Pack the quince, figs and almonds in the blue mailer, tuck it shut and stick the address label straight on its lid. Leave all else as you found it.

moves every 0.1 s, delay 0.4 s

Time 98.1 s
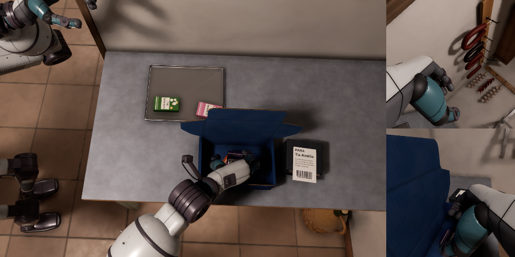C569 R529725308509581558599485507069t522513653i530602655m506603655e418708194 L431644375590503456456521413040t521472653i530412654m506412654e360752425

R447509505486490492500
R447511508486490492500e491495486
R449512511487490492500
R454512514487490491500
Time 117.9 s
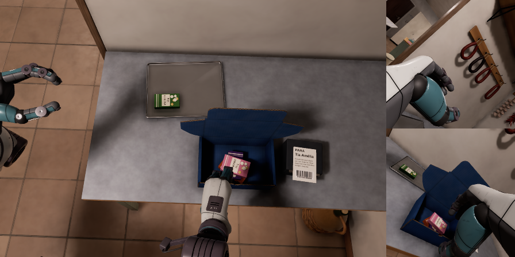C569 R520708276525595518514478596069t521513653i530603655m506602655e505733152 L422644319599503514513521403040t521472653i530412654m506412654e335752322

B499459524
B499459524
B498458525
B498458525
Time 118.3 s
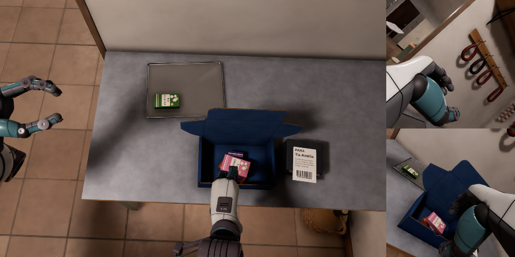C569 R525708276524595520507478597069t521513653i530603655m506602655e518733152 L424644312598503521520521404040t521472653i530412654m506412654e337752309

B498458524
B499459523
B499459524
B499459524
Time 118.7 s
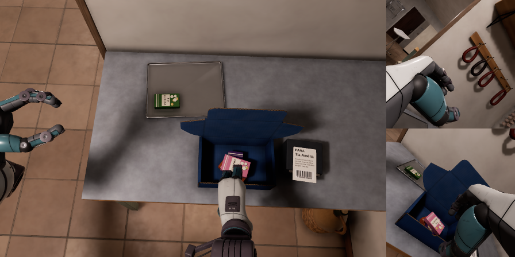C569 R529708277522595522500478598069t521513653i530603655m506602655e532733152 L426644305596503528527521406040t521472653i530412654m506412654e339752295

B498460524
B498460523
B498460523
B499460523
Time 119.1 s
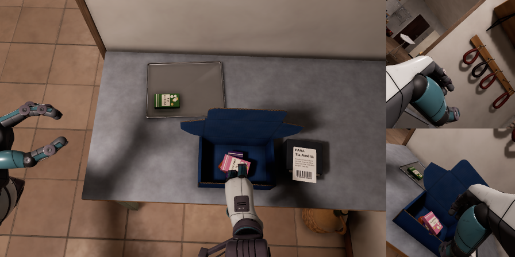C569 R533708278521595523493478597069t521513653i530603655m506602655e545733154 L428644298594503535533521408040t521472653i530412654m506412654e342752282

B499461523
B499461522
B498462522
B498462522
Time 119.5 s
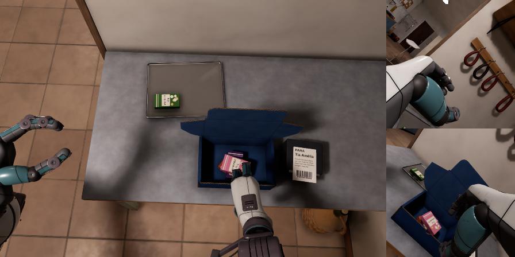C569 R537708278519595525486478596069t521513653i530603655m506602655e558733156 L431644291591503541540521411040t521472653i530412654m506412654e346752270

B498463522
B499463521
B499464521
B499464521
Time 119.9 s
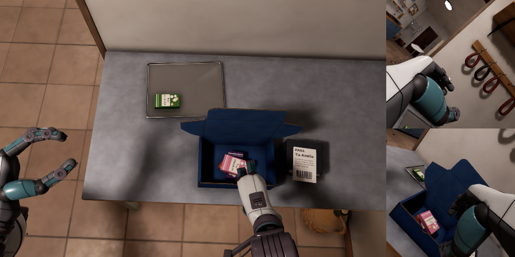C569 R540708280517595526479478595069t521513653i530603655m506602655e570733159 L434644286588503547546521414040t521472653i530412654m506412654e351752258

B498465520
B498466520
B499467519
B499467519
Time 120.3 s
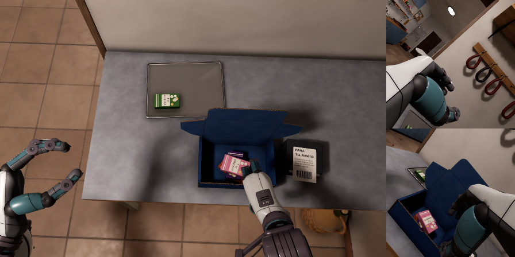C569 R544708281515595527473478594069t521513653i530603655m506602655e581733163 L437644280585503553551521417040t521472653i530412654m506412654e356752247

B499468519
B498468519
B498469518
B499470517
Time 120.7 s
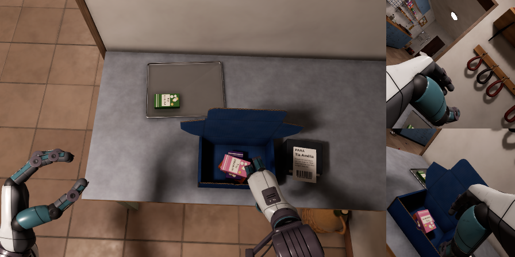C569 R547708283514595528468478592069t521513653i530603655m506602655e591733167 L440644275581503558556521420040t521472653i530412654m506412654e362752238

B499471516
B499472516
B499473516
B499474516
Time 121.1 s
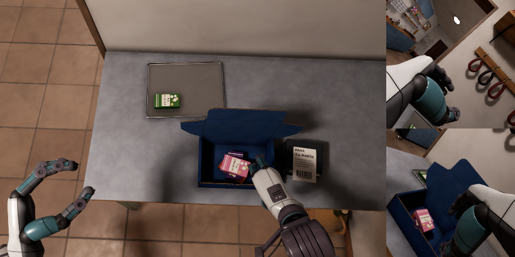C569 R549708284512595529463478590069t521513653i530603655m506602655e600733171 L444644271578503562561521423040t521472653i530412654m506412654e367752229

B499474515
B499475514
B498476513
B498478513
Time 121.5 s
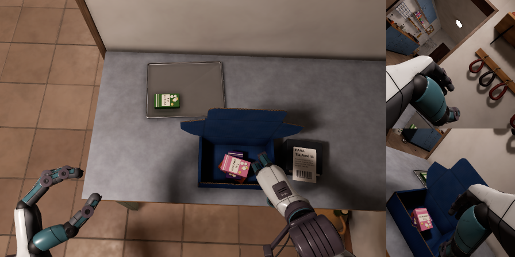C569 R552708286511595529458478588069t521513653i530603655m506602655e608733175 L447644268575503566564521426040t521472653i530412654m506412654e373752222

B499479513
B499479512
B499480511
B499481511
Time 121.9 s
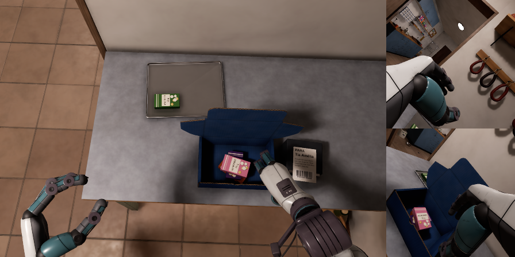C569 R554708287510595530455478586069t521513653i530603655m506602655e615733179 L450644264572503569567521429040t521472653i530412654m506412654e378752215

B500483510
B500484510
B499485509
B499485508
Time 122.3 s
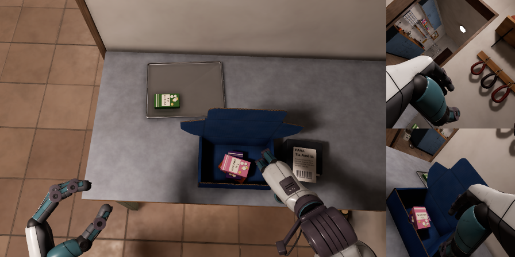C569 R556708289509595530451478585069t521513653i530603655m506602655e621733183 L453644262569503572570521432040t521472653i530412654m506412654e382752210

B499486508
B499488507
B499489506
B500490506
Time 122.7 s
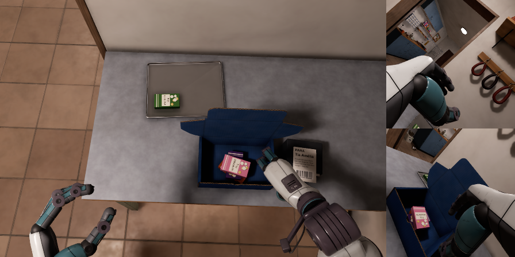C569 R557708290508595530449478583069t521513653i530603655m506602655e625733186 L454644260567503574572521434040t521472653i530412654m506412654e386752206

B500491506
B500493504
B499494503
B499495503
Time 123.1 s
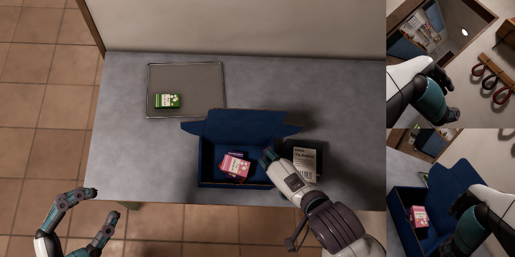C569 R558708290507595530447478582069t521513653i530603655m506602655e628733188 L456644259566503575573521435040t521472653i530412654m506412654e389752203

B500496503
B500497502
B500498501
hold
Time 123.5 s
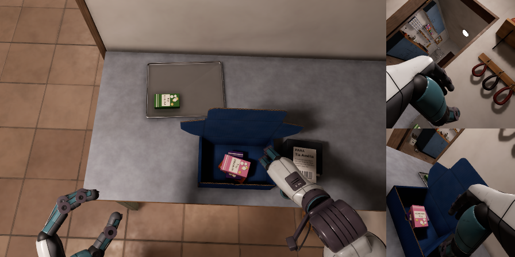C569 R558708291507595530446478581069t521513653i530603655m506602655e630733190 L457644258565503576574521436040t521472653i530412654m506412654e390752202

hold
hold
hold
hold
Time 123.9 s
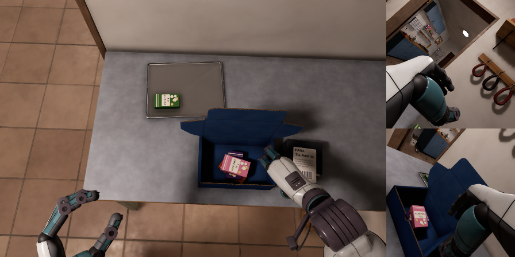C569 R558708291506595530446478581069t521513653i530603655m506602655e631733190 L457644258564503576574521437040t521472653i530412654m506412654e391752201

R509497496498502504500t500503500i500499500m500498500 L506504509498503502500t500498500i500501500m500501500
R519493492496504508500t500506500i500495500m500495500 L512508520497506503500t500495500i500504500m500505500
R529490491494505511500t500509500i500492500m500491500 L519512530495510505500i500508500m500508500
R534490494493506514500t500511500i500490500m500489500 L524516537494512507500t500496500i500504500m500505500e500497502
R535489501492507516500t500511500i500489500m500489500 L526517542494513507500t500496500i500504500m500505500e500494504
R532490508492508516500i500494500m500495500 L527518543493514507500t500496500i500504500m500504500e502492507
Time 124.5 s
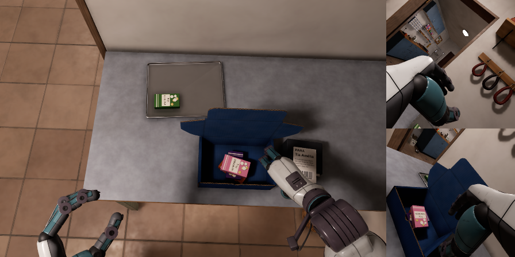C569 R559708291505595529447477582068t522514653i530603655m506602655e632733190 L458645259566505575573521435040t521472653i530412654m506412654e391752201

R529491515492508516500t500502500i500494500m500496500 L527518543493514507500t500496500e505489510
R526493520492507516500t500502500 L527518543493513507500i500502500m500501500e507487512
R523494526492507516500i500496499 L527518544493513508500t501490498i500506499m500503499
R520496530492508515500t499500500i500499500 L527518544493514508500t500500499i501500500m499500500
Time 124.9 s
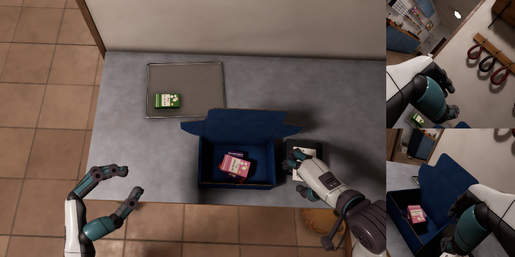C569 R573703288488597520459477588046t522525653i530592655m506591655e637733184 L468651274576517563559521422028t521467653i530418654m506418654e392751202

R517498533493508515500t500501500 L527518544493514507500t500495498i500504499m500502499
R514500535493508515500i500501500 L528518544493513507500t499504501i500498501m500499501
R512502536493508516500t500501500 L529518544493513508500
R509505536493508516500 L528517543493513508500
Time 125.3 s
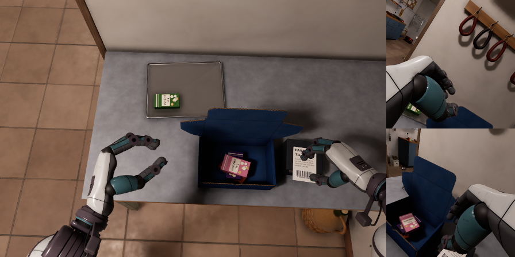C569 R583699296466593510475481595037t522529653i530586655m506587655e635732187 L480660292584532543540517410019t522462653i530422654m506422654e395745207

R506507535493508515500 L527517542494512507500i500499500
R503508532493508513500 L526516539494511507500
R500508525495507511500 L521513531495509505500
R499506517497505508500 L515508522497506504500
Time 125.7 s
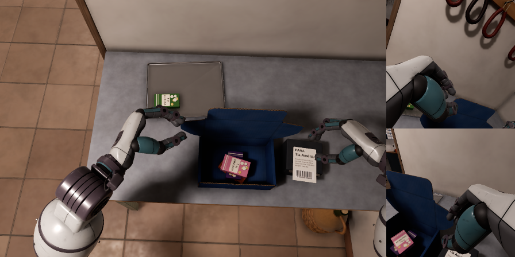C569 R589698311445583504489488599037t521529653i530586655m506587655e628730195 L492668310587545520518510402018t521461653i530423655m506422655e403736216

R500502508 L507505511
R499499502500501500500 L502501503500501501500
L499500500
R499500500
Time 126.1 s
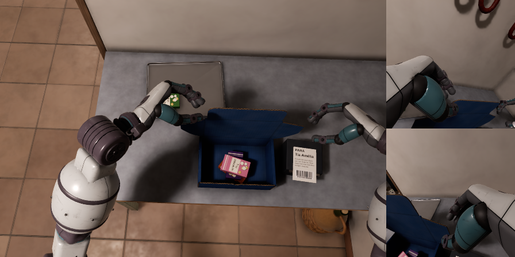C569 R589701324429570501501499600037t521530653i530586655m506587655e621728202 L503675326584554500500501400020t521463653i530422655m506422655e415724224

hold
hold
hold
L500500501
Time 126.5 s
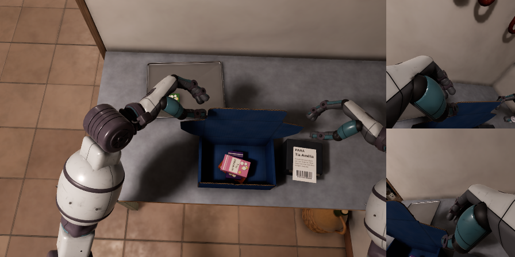C569 R589701326427568502503500600037t521530653i530586655m506587655e619727203 L504676328583556497496500400020t521463653i530422655m506422655e418722226

hold
hold
hold
L507504499t500499500i500501500m500501500
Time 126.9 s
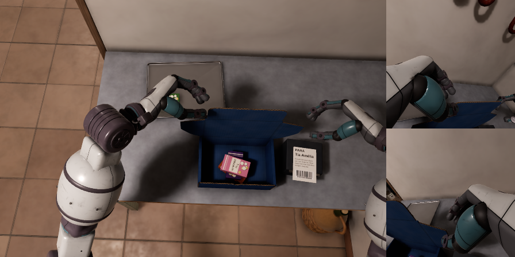C569 R589702326427568502503500600037t521530653i530586655m506587655e619728203 L504677329583556497497500400020t521463653i530422655m506422655e418722226

L514508499t501495499i500503499m500502499
L519512499t500499500i500502500m500502500
L519512499t500497499i500502499m500501499
L517512499t500494499i500504499m500502499
L513510500t500501500i500499500m499500500
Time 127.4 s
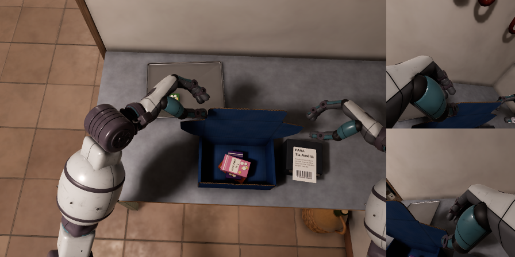C569 R589702326427568502503500600037t521530653i530586655m506587655e619728203 L505677329583556497497500400020t521462653i530422655m506422655e418722226

L508505500t500501500i500500501m500501500e501501499
Lt500503501i500498501m500499501
L500499499
R500500500 Lt500501501i500499500
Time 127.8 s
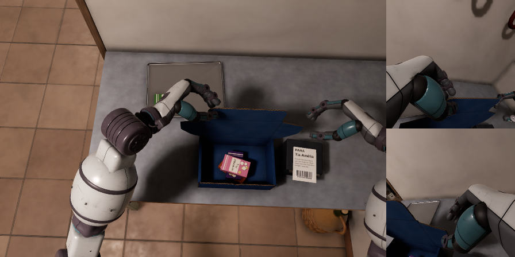C569 R589702326427568502503500600037t521530653i530586655m506587655e619728203 L513682329583556497497500400013t521459652i530425654m506424654e422725226

hold
hold
Lt500496500i500504500m500504500
Lt500494500i500505500m500505500
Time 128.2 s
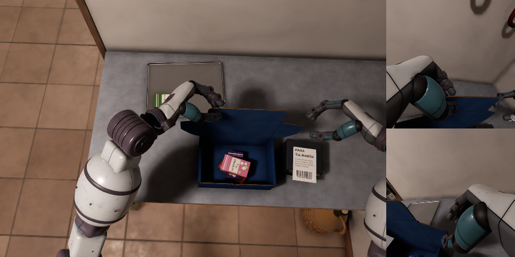C569 R589702326427568502503500600037t521530653i530586655m506587655e619727203 L515684328583556497497500400015t521460653i530425655m506424654e422725226

Li500505500m500505500
Lt500495500i500505500m500506500
Lt500495500i500505500m500505500
Lt500495500i500506500m500506500
L500500500502500500500t500499500i500503500m500502500
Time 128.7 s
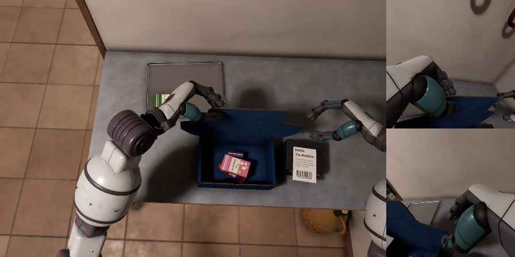C569 R589702326427568502503500600037t521530653i530586655m506587655e619727203 L515684328583556497497500400011t521458653i530427655m506427655e422725226

R501500500 L500500499506500500500t501491497i500505498m500503498
L500501497511500499500t502482493i499510495m501505496
L500501496515500499500t503476490i499514493m501507496
R500499500 L500501495517500499500
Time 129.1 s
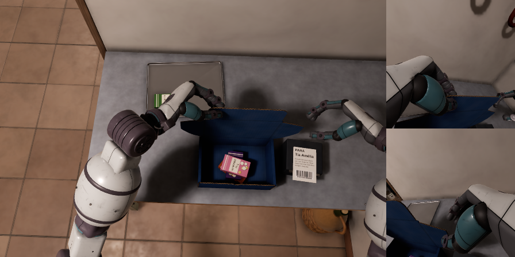C569 R589701326427568502503500600037t521530653i530586655m506587655e619727203 L515684328583556497497500400001t521453654i530432655m506432655e422725226

L500501494518500499500i500517493m500507497
R501500500 L500501493518500499500t502479492
R501500500 L500501493518500499500
L500502492518500499500
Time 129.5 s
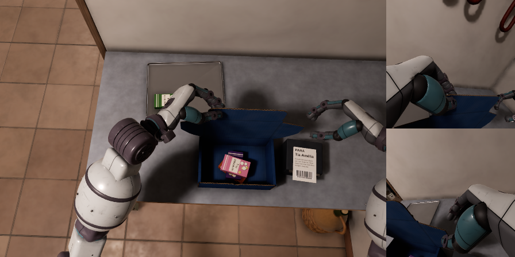C569 R590702326427568502503500600037t521530653i530586655m506587655e619727203 L515684328583555506497515401000t522450653i529432655m506434654e420731223

L499503490519500498500
L499505489519501498500t500478491m500503498
L499506488518501499500
L499508488518500499500
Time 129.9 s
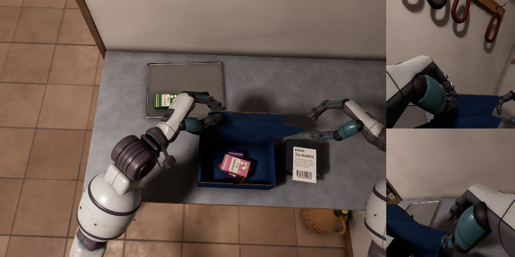C569 R590701326427568502503500600037t521530653i530586655m506587655e619727203 L515684326583552520497541409000t523451653i530431655m506436653e418741219

L500511489519500499500t498479491i498521491m501502499
L500515490518501499500
L500519491517501499500
L499522493514501499500t496482493i501523491m500503499
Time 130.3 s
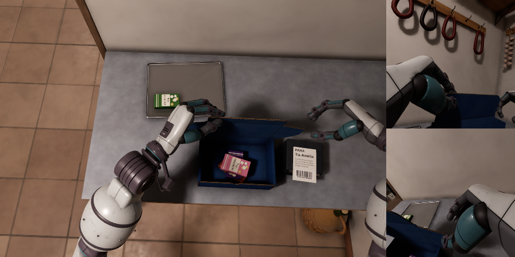C569 R590701326427568502503500600037t521530653i530586655m506587655e620727203 L515685321584543533498564423000t524450653i531430655m506437653e415751212

L499526496509500500500
L500524500504500500500t498483493i501521492m500507497
L501516502501501500500
L501508503i498516494m501512495
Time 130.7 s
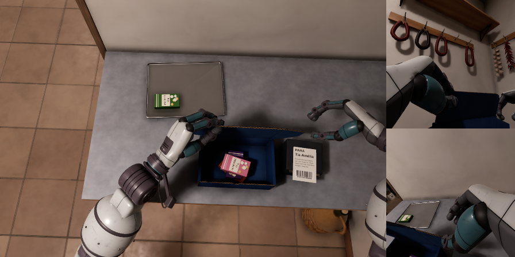C569 R590701326427568502503500600037t521530653i530586655m506587655e620727203 L515687316584531544499583444000t526447651i528427656m507435653e410758206

hold
hold
hold
hold
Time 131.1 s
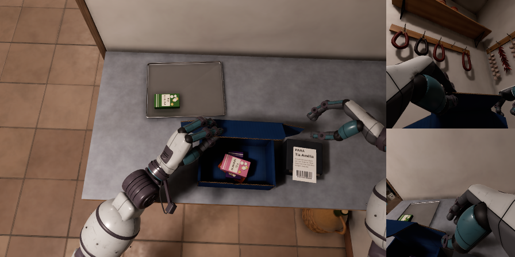C569 R590701326427568502503500600037t521530653i530586655m506587655e619727203 L515693314584526547499588452000t526447652i531430655m506430656e404759203

R500502502
hold
hold
Lt499481492m500513494
hold
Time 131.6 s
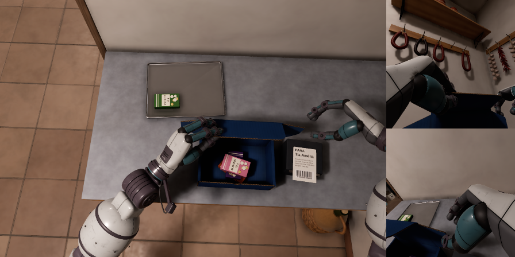C569 R590701326427568502503500600037t521530653i530586655m506587655e619727203 L515693314584526547499588453000t526447652i531430655m507430656e403758203

Lt499485494i498512495m500510495
R500501501500501500500 L501503503496501501500t500495499i499504499m500503499
L501501504493501501500t500501500i501500500m501500500
L501499505491501501500i501499500m501499500
R501501501 L502498505491501501500t500501500
L502496505491501501500t500501500i500500499m500499500
R500500500500501500500 L500495504491500500500t500503500i500498499m500497500
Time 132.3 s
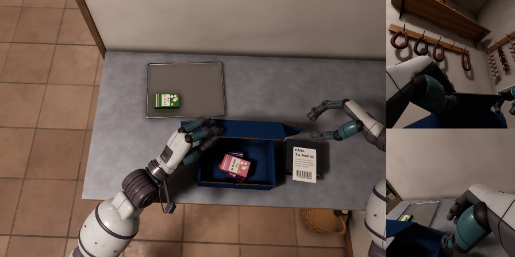C569 R590701326427568503503500600037t521530653i530586655m506587655e619727203 L515693314585527546499588452000t526448652i530429655m506430656e404758203

R500500499 L499494503492500500500t498509500i499495499m500494500
L499495503492500501500t496513500i499491499m500492499
L499495504491500501500t496515501i499490499m499491499
L498496504491500501500t497514501i499491500m499490499
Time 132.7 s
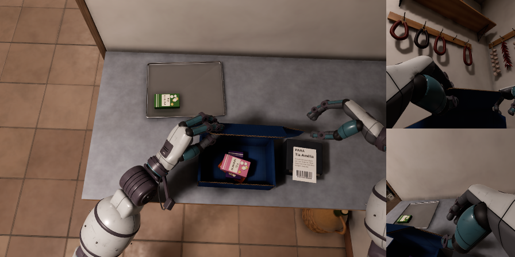C569 R590702327427568503504500600037t521530653i530586655m506587655e620727203 L515692316585533541497581441001t527449652i531427656m507429656e408758205

L497496504491500501500
L495495504490500501500t499505500i500498500
L485496504487500501500
L474497505484500501500
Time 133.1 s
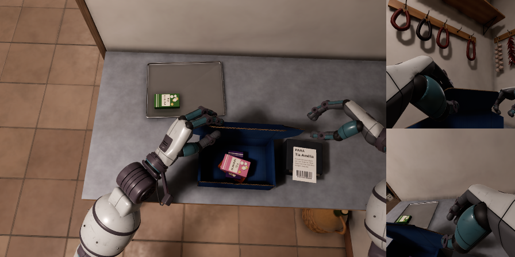C569 R590702326427568504505500600037t521530653i530586655m506587655e620728202 L515690317585538537497573431021t523461653i530419654m507421655e411757207

L468500507483499502500
L469505509483499504500
L475510512483499505500
L478514515483499506500
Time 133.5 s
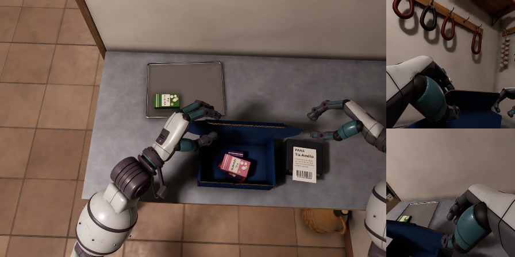C569 R590702326427568504505500600037t521530653i530586655m506587655e620728202 L512689319585544530496561421036t522470653i530414654m506414654e411753210

L480516516483499507500
L480516516484499507500
L480515515484499507500
L481514514485498507500
